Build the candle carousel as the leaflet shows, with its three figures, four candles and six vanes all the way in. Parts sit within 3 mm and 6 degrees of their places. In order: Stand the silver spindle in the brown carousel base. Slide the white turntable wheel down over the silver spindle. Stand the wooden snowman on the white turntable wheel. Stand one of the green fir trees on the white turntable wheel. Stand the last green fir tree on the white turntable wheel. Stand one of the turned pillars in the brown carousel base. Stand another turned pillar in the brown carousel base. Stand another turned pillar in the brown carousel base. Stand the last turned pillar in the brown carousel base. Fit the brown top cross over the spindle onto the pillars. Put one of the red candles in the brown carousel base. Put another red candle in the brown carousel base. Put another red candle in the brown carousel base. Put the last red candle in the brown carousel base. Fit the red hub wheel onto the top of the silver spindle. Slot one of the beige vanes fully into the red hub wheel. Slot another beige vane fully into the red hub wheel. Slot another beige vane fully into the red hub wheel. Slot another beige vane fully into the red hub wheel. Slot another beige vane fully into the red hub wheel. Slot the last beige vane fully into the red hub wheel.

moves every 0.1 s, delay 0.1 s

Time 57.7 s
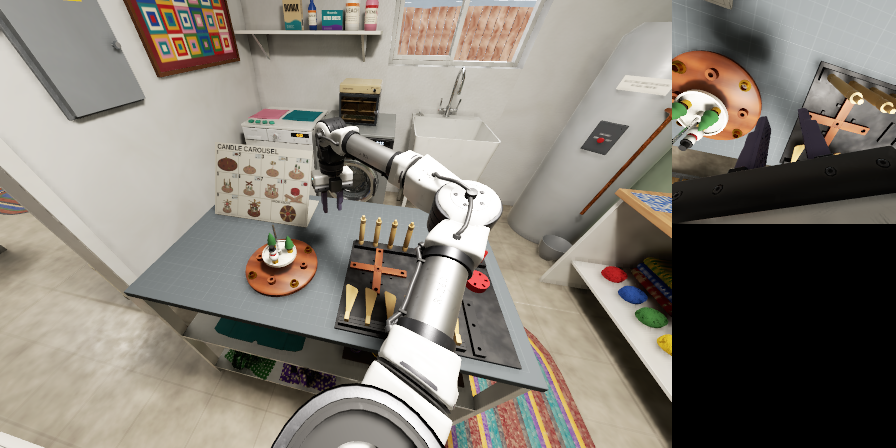C542 R499609390501600495596501529034e550559319

R550510506503500500500e524510484
R536512504
R522511502501500500500
R510508501
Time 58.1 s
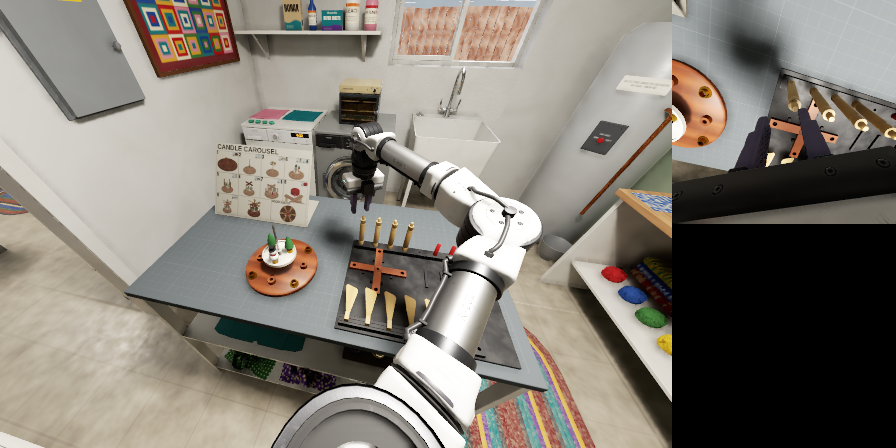C542 R520613392500600499596500529034e560562312

hold
R500500500
hold
R499501500
R499509501500500499500
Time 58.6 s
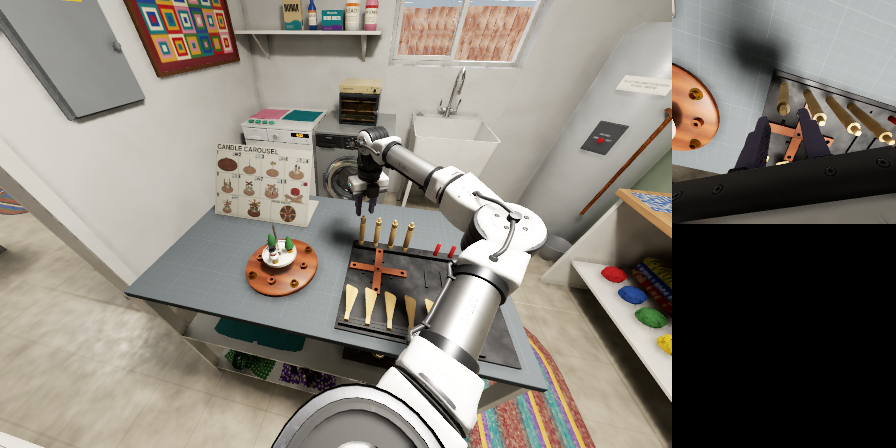C542 R522615392500600500596500529034e561564311

R499518502
R499525501
R500526500
R501522500
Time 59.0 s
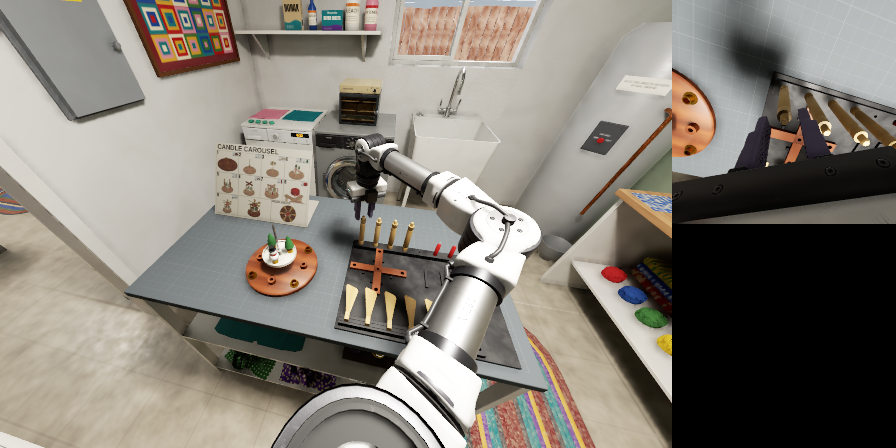C542 R522621393501600500596500529034e561566312

R500516500
R500509500
hold
hold
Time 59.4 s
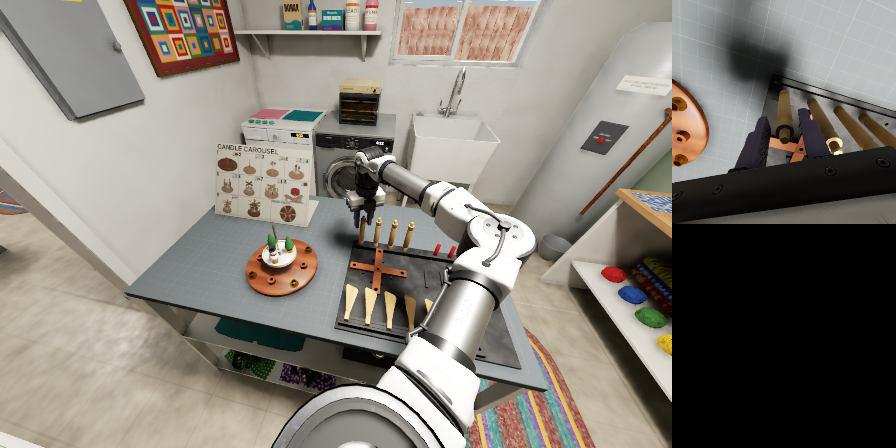C542 R522628393501600500596500529034e562570312

R500500500500500500466
hold
hold
hold
hold
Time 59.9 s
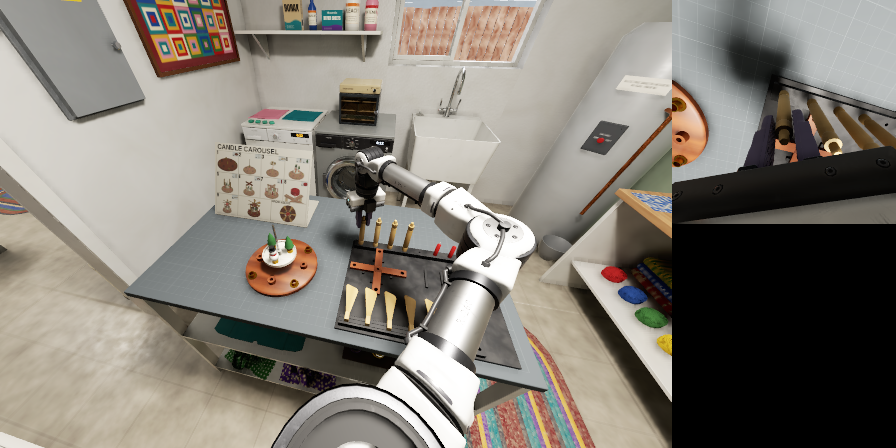C542 R522628393501600500596500529017e562570312

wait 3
R500492500
R500483500
R498477500
R493476500
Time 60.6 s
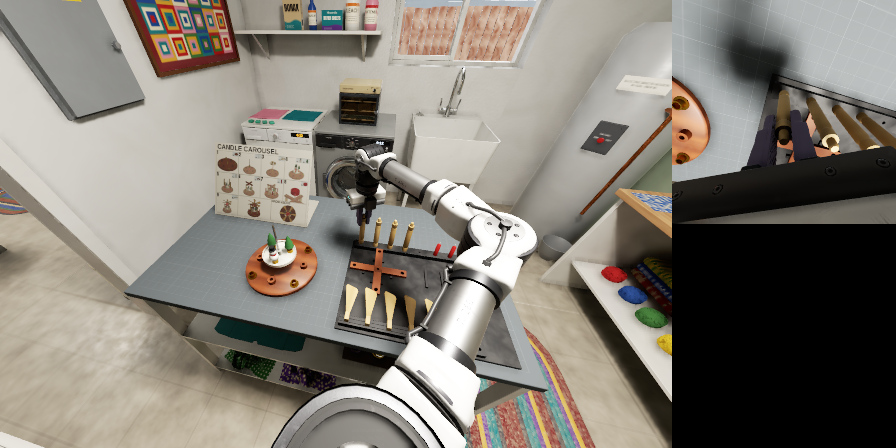C542 R522625393501600500596499529017e562568312

R479478501
R465481501
R451487501
R443491502
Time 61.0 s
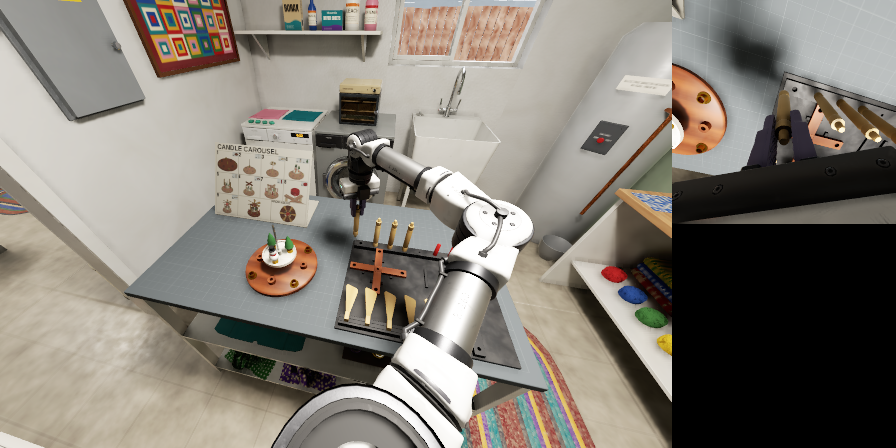C542 R514616393501600500596500529017e557564315

R438495502
R437497502
R437498501
R438498501
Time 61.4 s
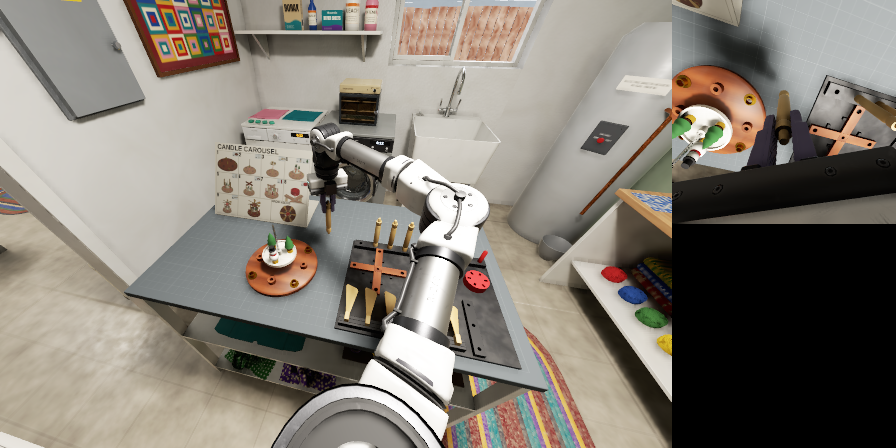C542 R489613394501600500596499529017e544562323

R438499500
R438499499
R438500496
R439502492
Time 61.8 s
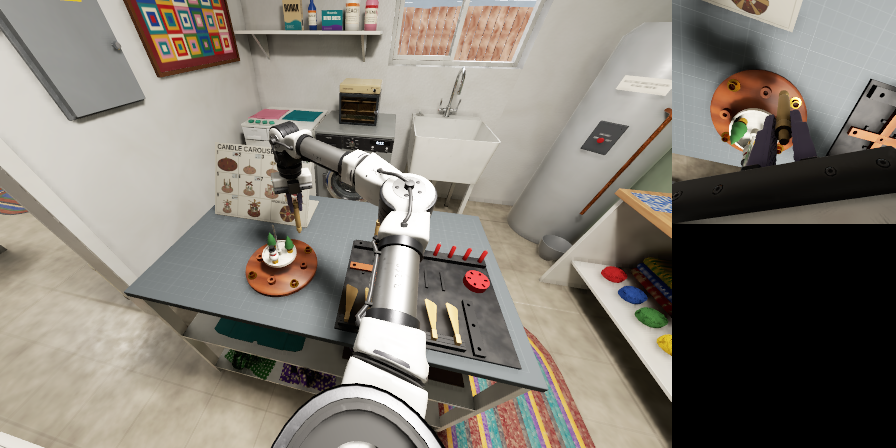C542 R463613395501600499596499529017e526561331

R443505484
R450508477
R464511470
R477512468
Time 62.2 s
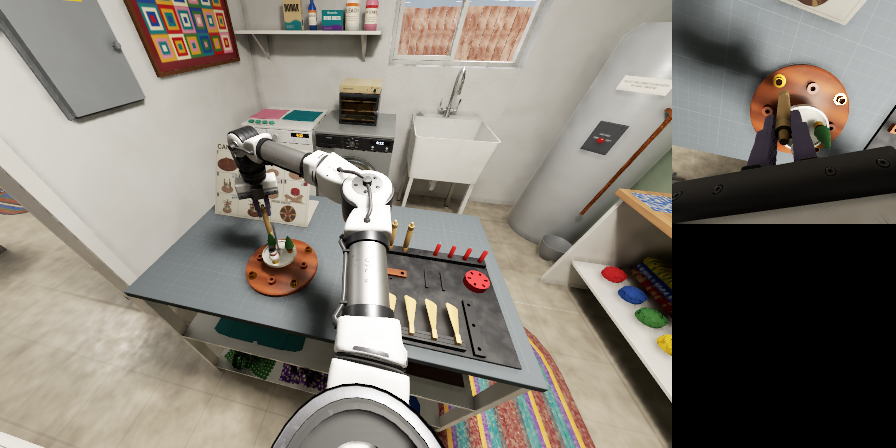C542 R440614389501600500596499529017e511562334

R491511472
R499508479
R502505488
hold
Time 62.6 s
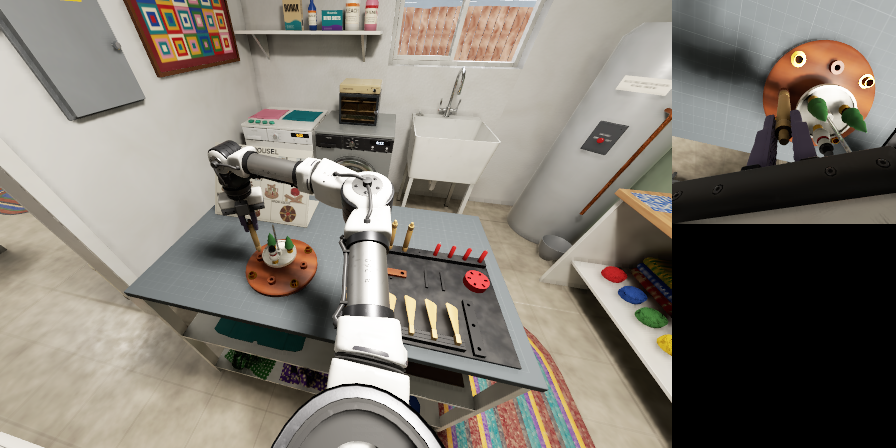C542 R434619378501600500596499529017e513563334

hold
hold
R500501500
R499503500501499500500
R499505499
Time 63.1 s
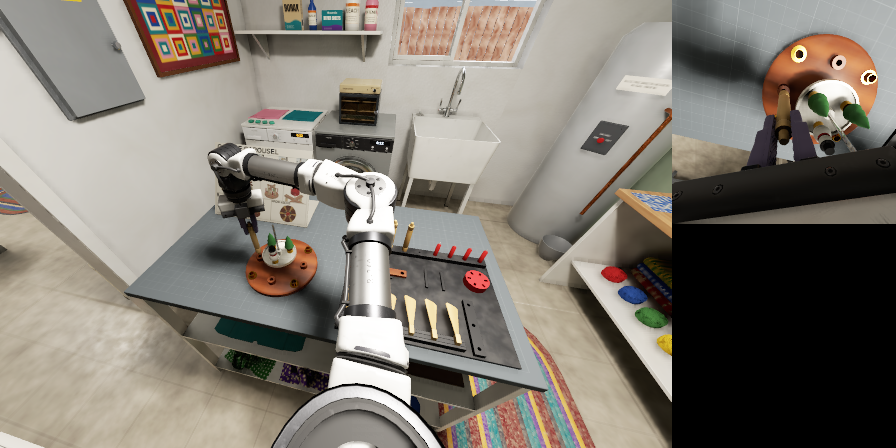C542 R434619376501600500596499529017e513563334

R500505499
R500505500
R500505500
R500505500
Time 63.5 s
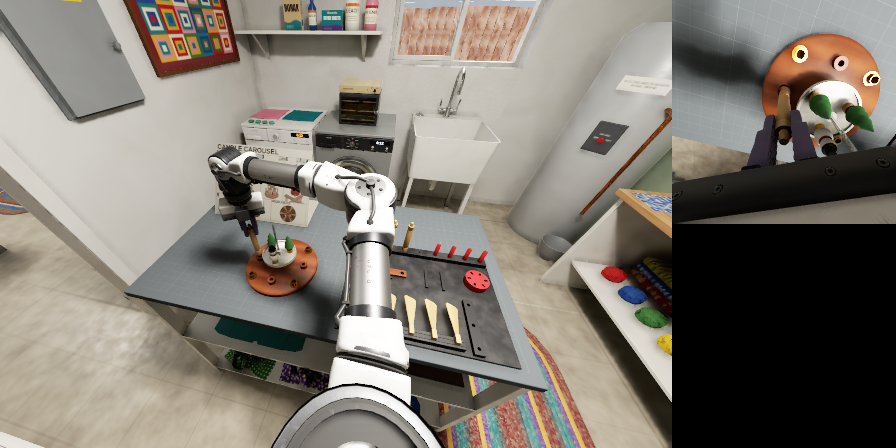C542 R434622376501600501595499530017e514564334

R500505500
R500505500
R500505500
R500505500
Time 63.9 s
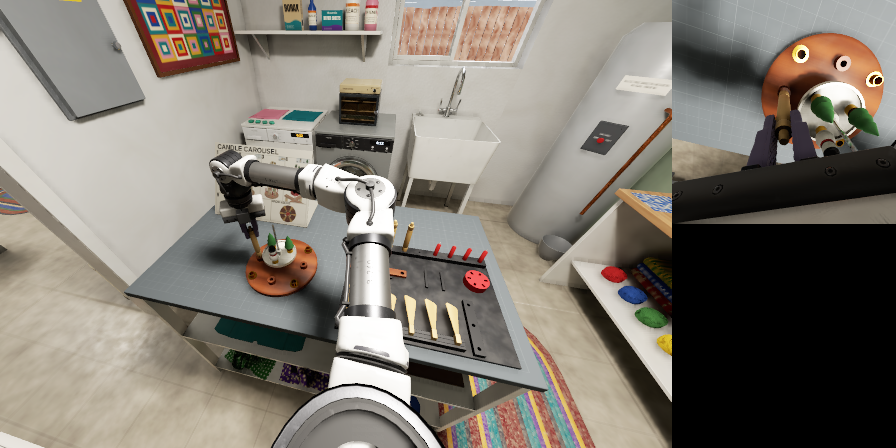C542 R434624376501600501595499530017e514565334

R500506500
R500505500
hold
R500501500500500500511
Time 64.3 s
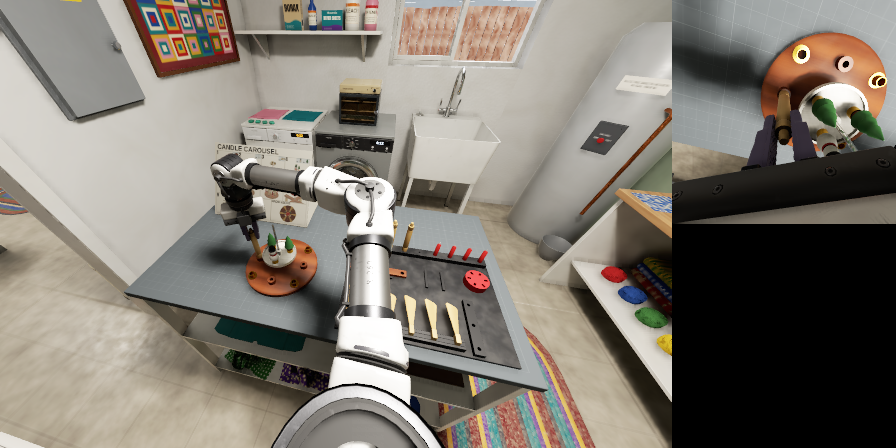C542 R434626376501600501595499530017e514565334

hold
hold
hold
hold
hold
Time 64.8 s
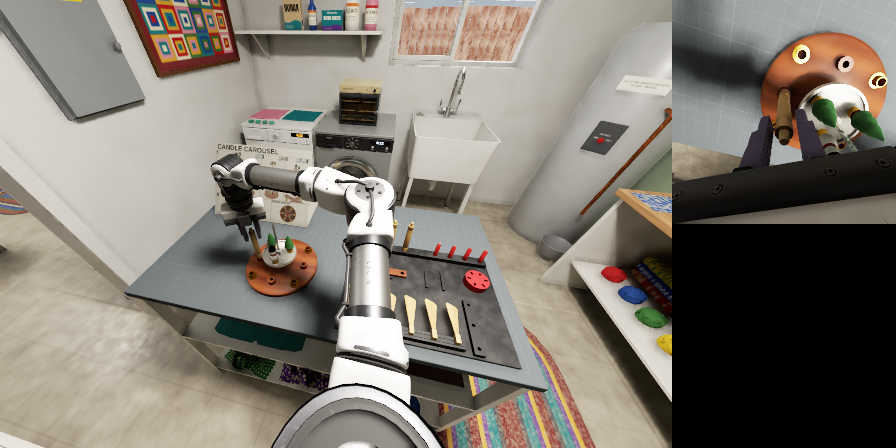C542 R434626376501600501595499530028e514566334

hold
hold
R500489500
R500478500
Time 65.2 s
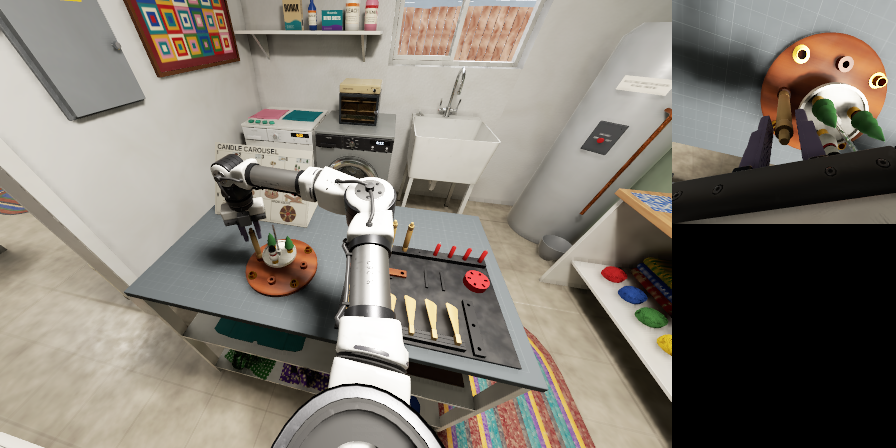C542 R434626376501600501595499530028e514566334

R500469500
R502467501e501489497
R509470503
R519474506
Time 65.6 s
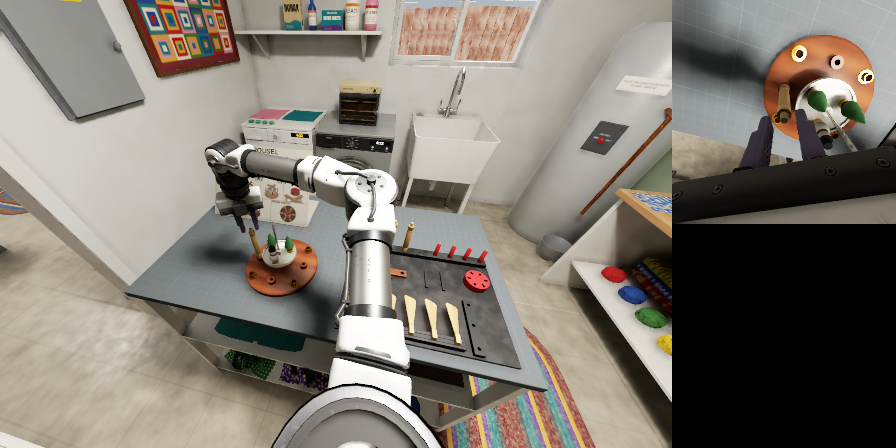C542 R434615376501600501595499530028e514561333

R533480510
R544485513500500500503
R553491515
R557494514
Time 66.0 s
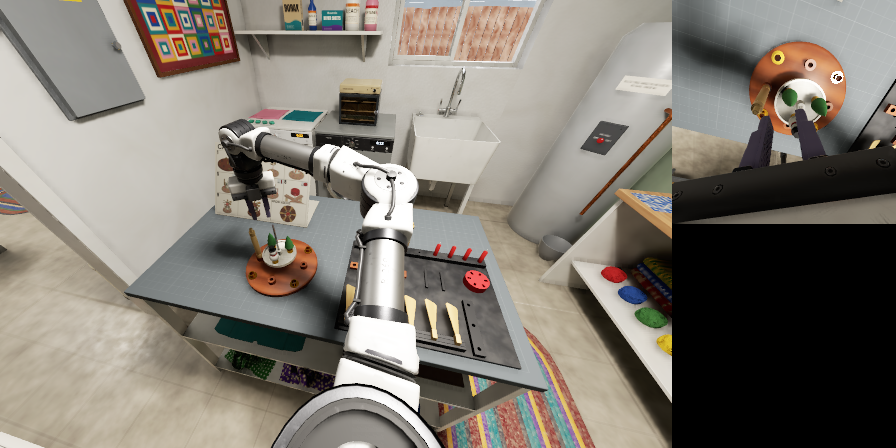C542 R447606380501600501595499530028e522557331

R559498512
R559500510
R559501509
R559502508
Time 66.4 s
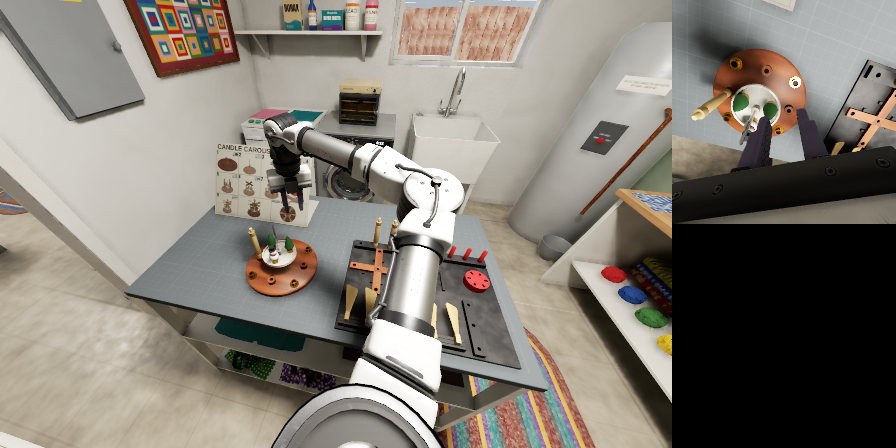C542 R471605385500600501595499530031e538557325

R559502508499500500500
R559503508
R559503508
R560504507
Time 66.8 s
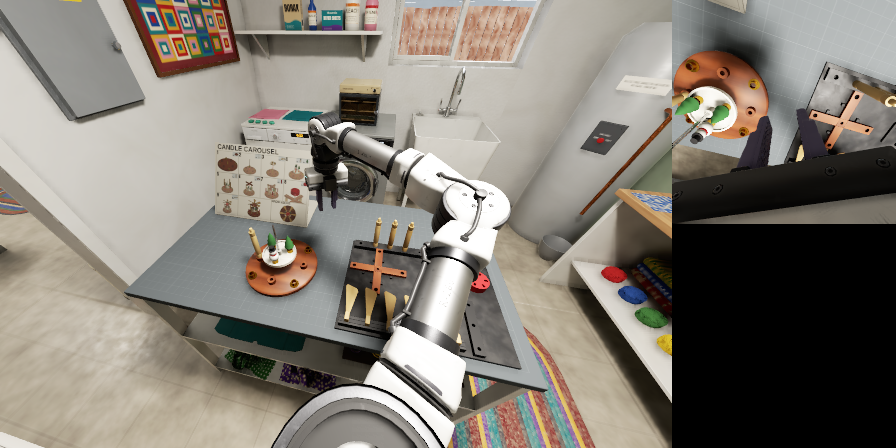C542 R495605388500600500595500530031e551558318

R560506506
R558508506
R553511505
R545514502
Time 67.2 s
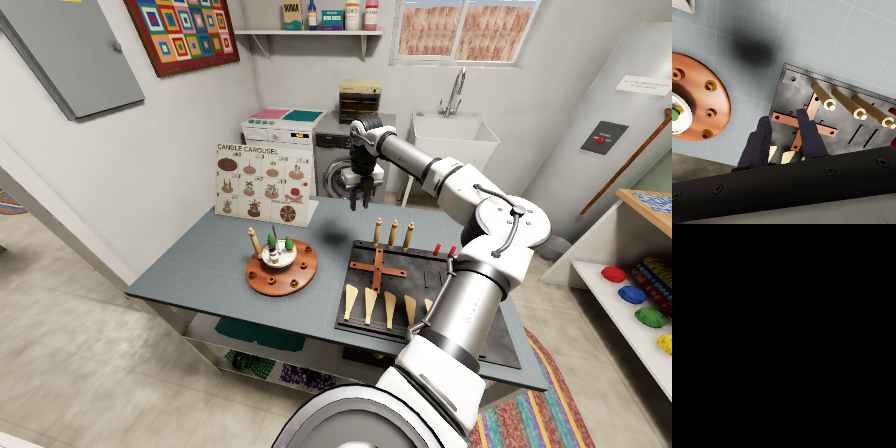C542 R520608390500600500595500530031e561561310

R532515499
R519513499
R508508499
hold
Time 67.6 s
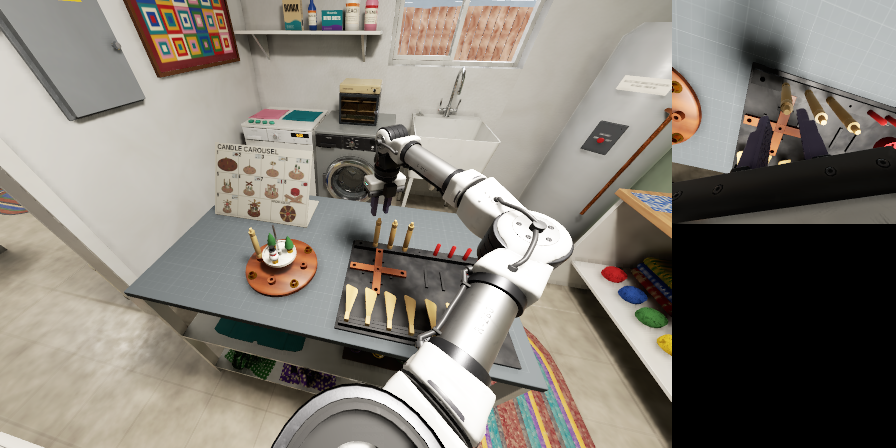C542 R534613390500600500595500530031e566564306

R500500500
hold
R500501500
R500509500
R500519500
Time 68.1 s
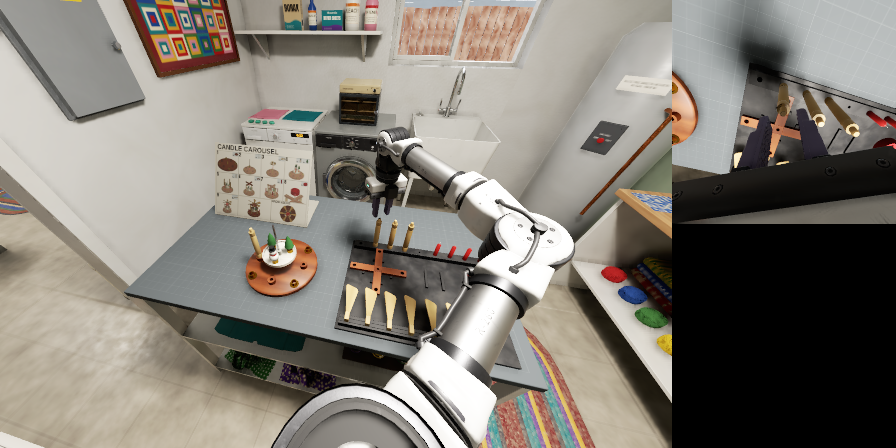C542 R535615390500600500595500530031e567564306

R499526500
R500527500
R500523500
R500517500
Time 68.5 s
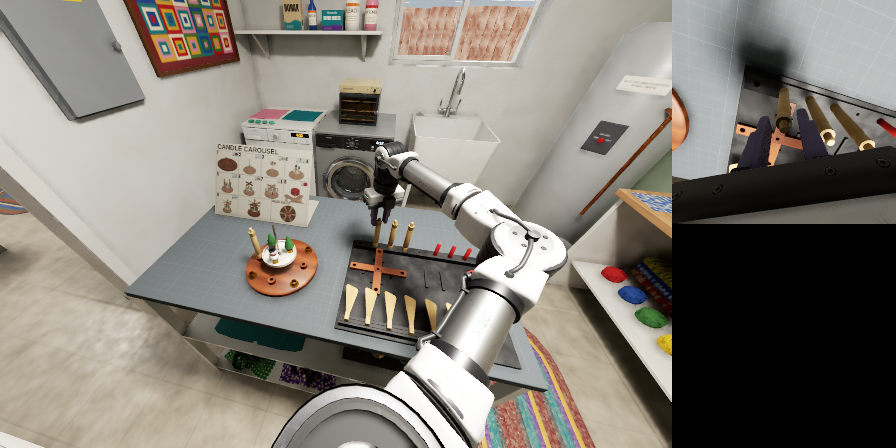C542 R535625390500600500595500530031e567569306

R500509500
hold
hold
R500500500500500500469
hold
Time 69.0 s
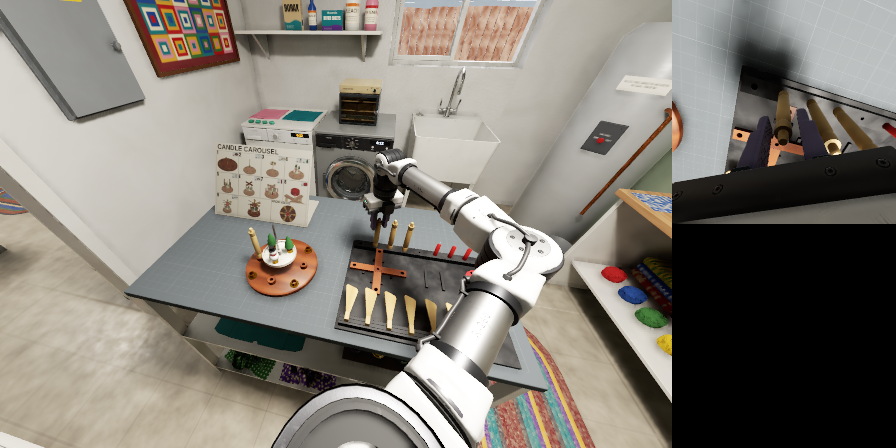C542 R535628390500600500595500530031e568571306

hold
hold
hold
hold
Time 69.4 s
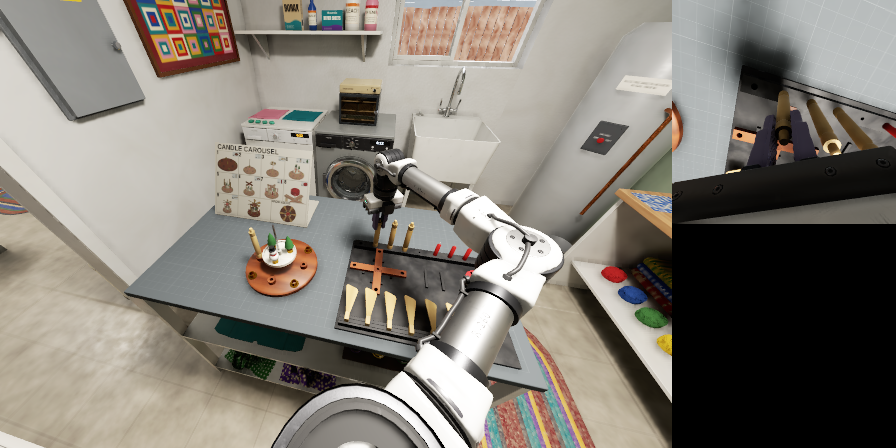C542 R535628390500600500595500530017e568571306

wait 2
R500491500
R499483500
R497476500
R493476501
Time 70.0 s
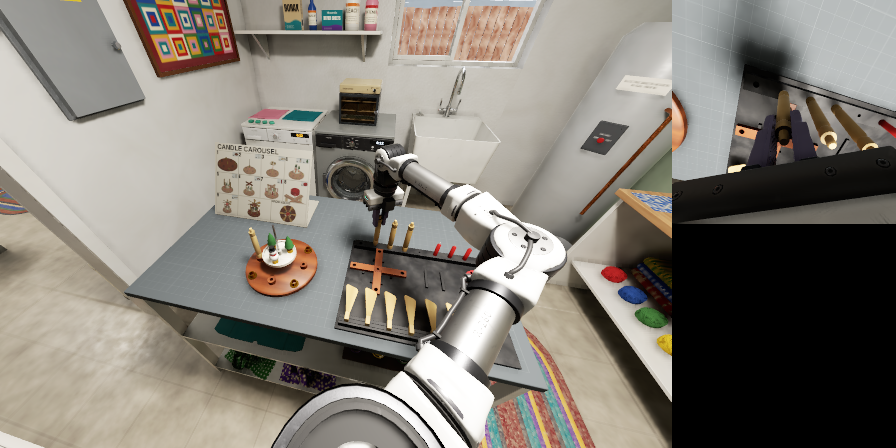C542 R535624390500600500595500530017e568569306

R481479501
R466484501e487494512
R450490502e482497516
R441495502
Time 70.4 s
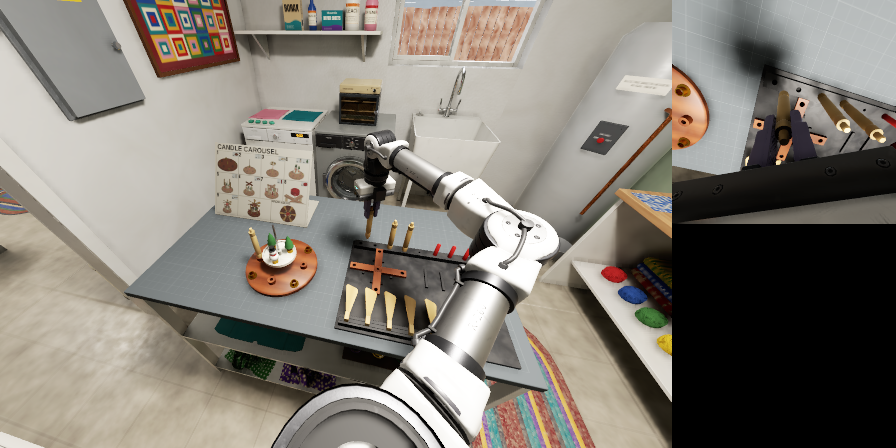C542 R525616391500600500595500530017e564565309

R437499501
R436501501
R436502501
R437502501
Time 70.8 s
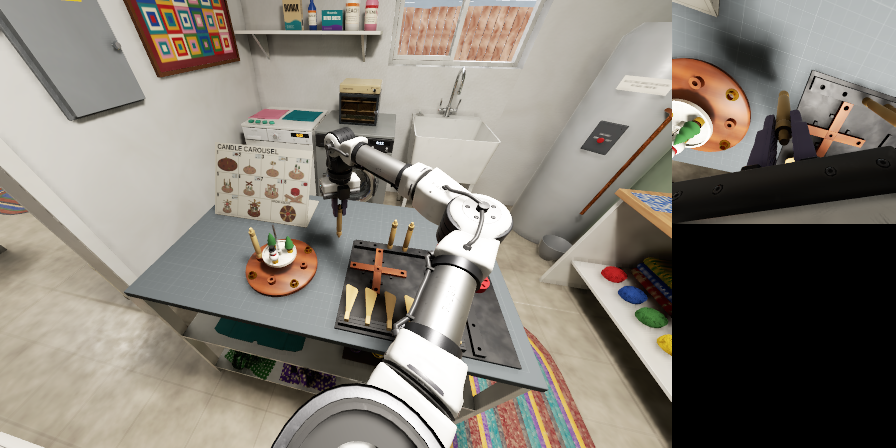C542 R498615392501600500595499530017e553564318

R437503501501500500500
R437504500
R441506499
R447508498
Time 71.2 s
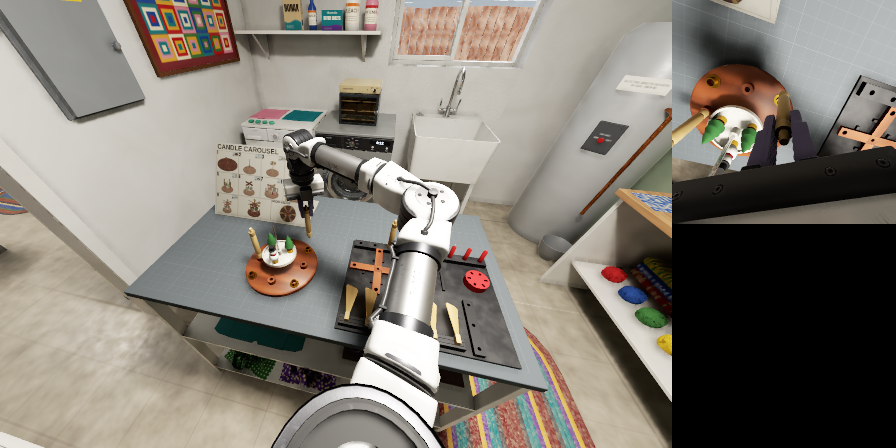C542 R472617392501600500595499530017e538564327

R461507497
R474506497
R488503499
hold
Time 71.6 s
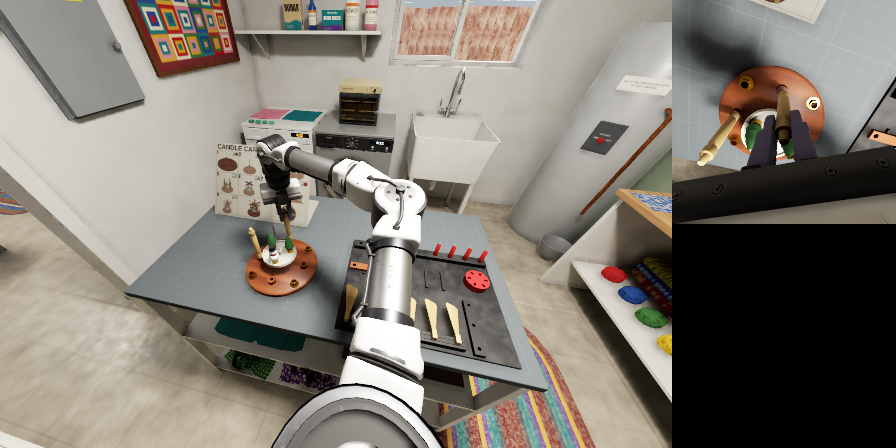C542 R457619391501600501595499530017e526565332

hold
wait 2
R500500499
R500502499500501500500
R501504499
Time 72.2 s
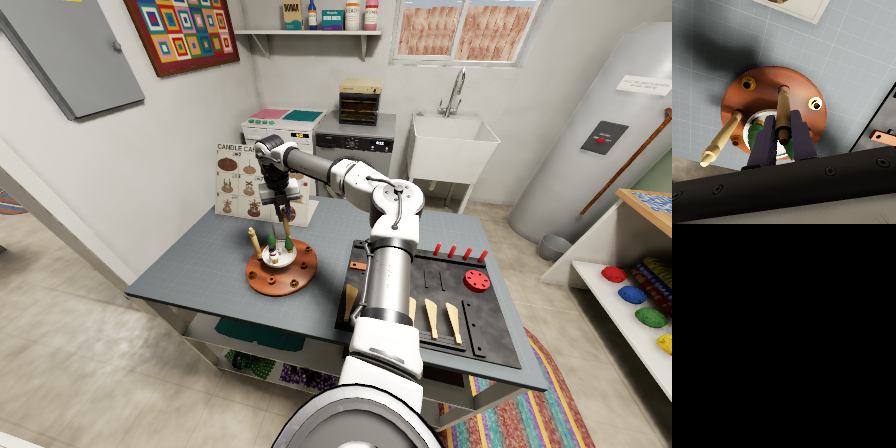C542 R457620391501600501595499530017e525565332

R501505499
R500505499
R500505499
R500505499
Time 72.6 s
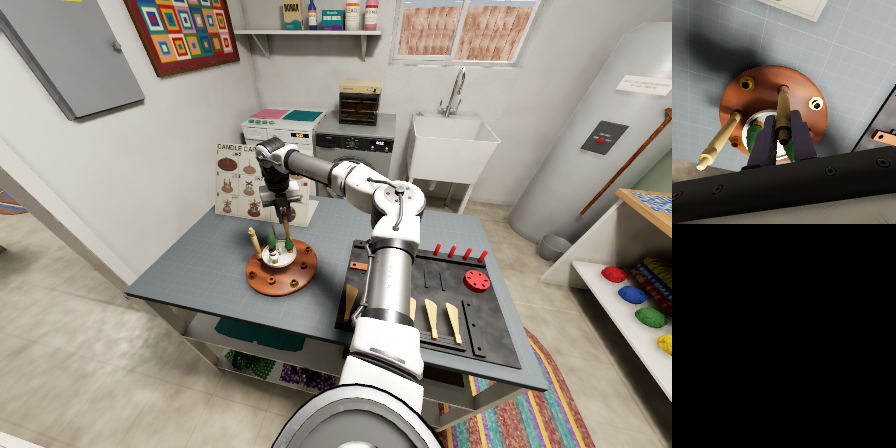C542 R457621391501600501596499529017e526566332

R500505500
R500505500
R500505500
R500505499
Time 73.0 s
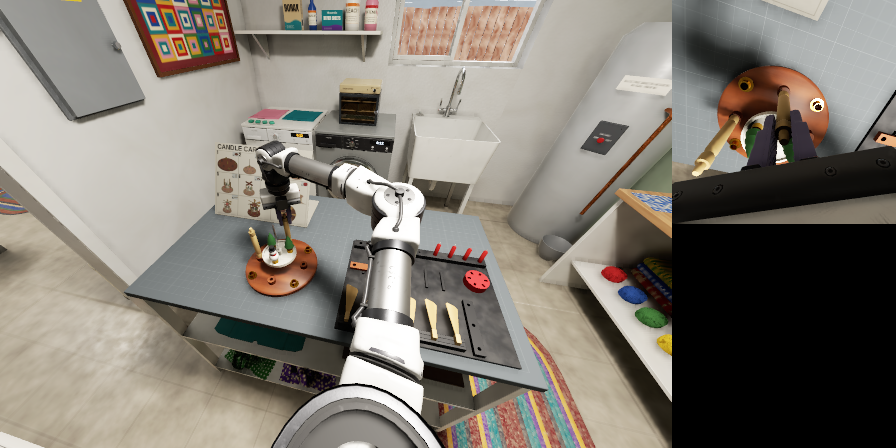C542 R457623391501600501596499529017e526567332

R500505500
R500505500
hold
R500501500500500500511
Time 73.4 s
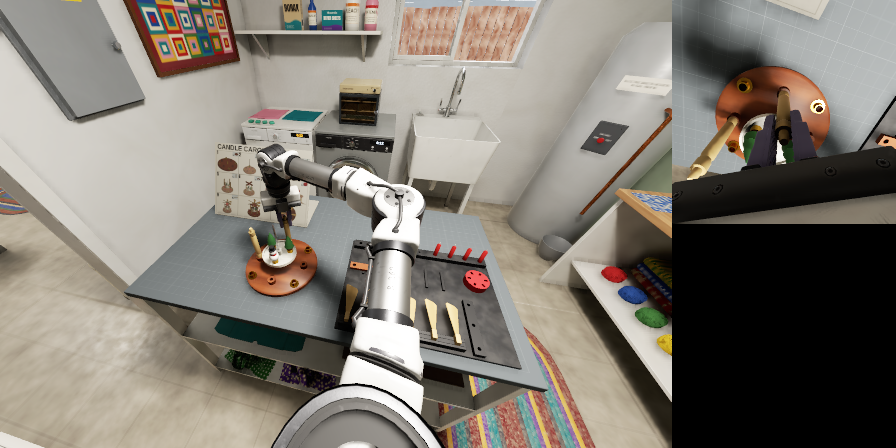C542 R457626391501600501596499529017e526568332

R500501500
hold
hold
hold
hold
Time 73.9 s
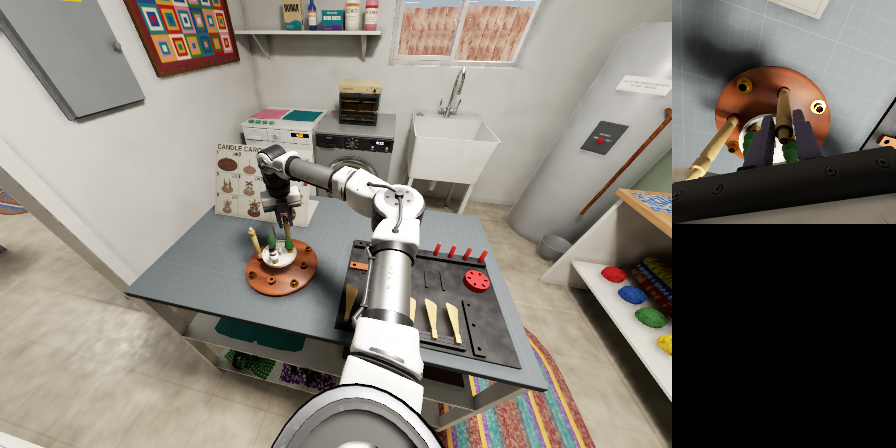C542 R457626390501600501596499529028e526568332

hold
hold
R500489500
R500477500
R500468500
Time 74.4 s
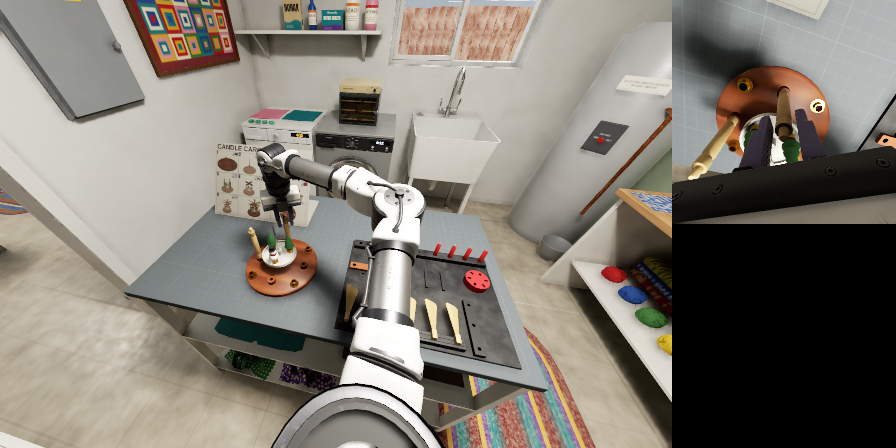C542 R457623390500600501596499529028e526568332

R502467500
R509471500
R519477500
R534483500
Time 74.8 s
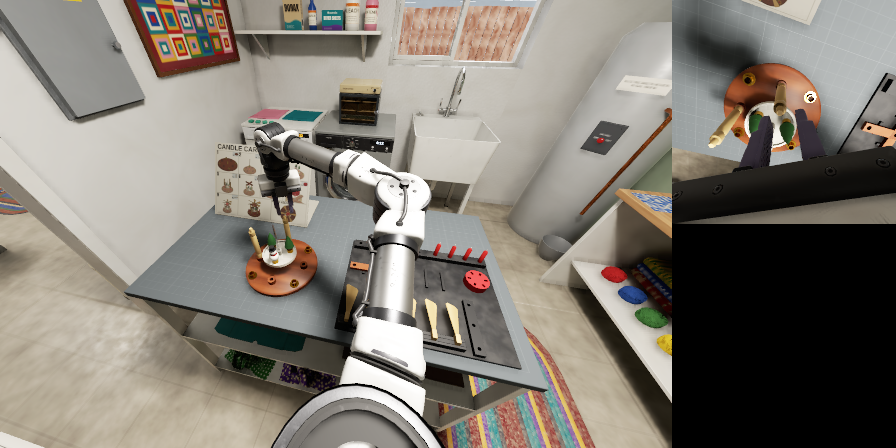C542 R460611390501600501596499529028e526561331

R547488500500500500503
R556493499
R559497499e540504482
R560499500499500500500e537505481
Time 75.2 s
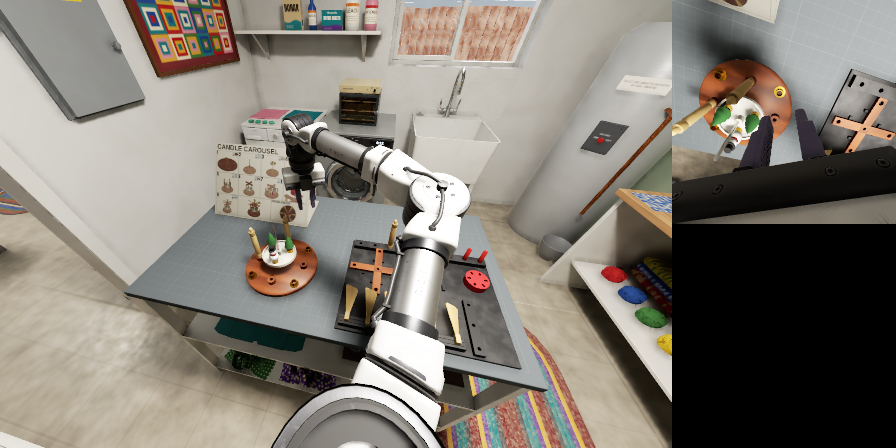C542 R479606390500600501596499529028e539558325

R560500500
R560499500
R560500499
R561502499
